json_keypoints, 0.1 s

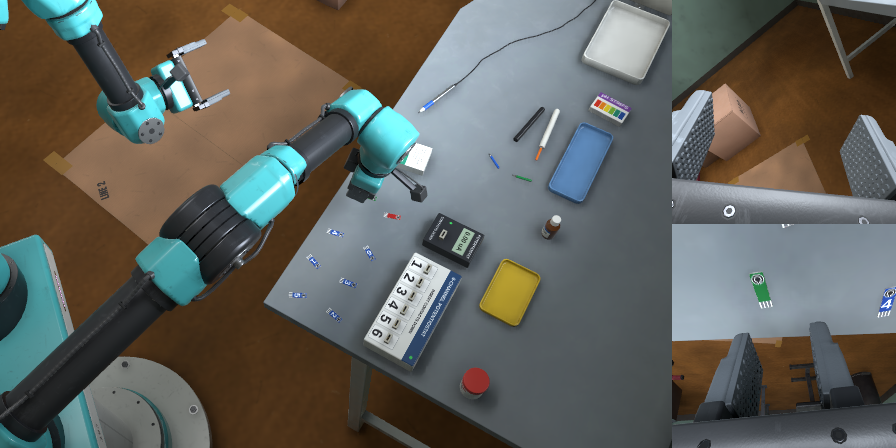R 759 77 57, -18 17 -97, -69 -72 0, 38. L 570 390 150, 95 26 -15, 10 -76 -64, 94. Camera 434 -547 1244, 18 42 -89, 92 -40 0
{"right": {"points": [780.8, 56.9, 172.8, 778.7, 98.1, 56.5, 739.0, 56.3, 56.7]}, "left": {"points": [455.1, 358.9, 168.5, 575.3, 346.6, 113.3, 563.8, 433.1, 186.5]}}

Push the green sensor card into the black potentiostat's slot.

{"right": {"points": [783.2, 61.1, 161.8, 776.8, 97.8, 45.5, 745.9, 65.4, 45.6]}, "left": {"points": [455.1, 358.8, 168.5, 575.3, 346.4, 113.3, 563.8, 433.0, 186.5]}}
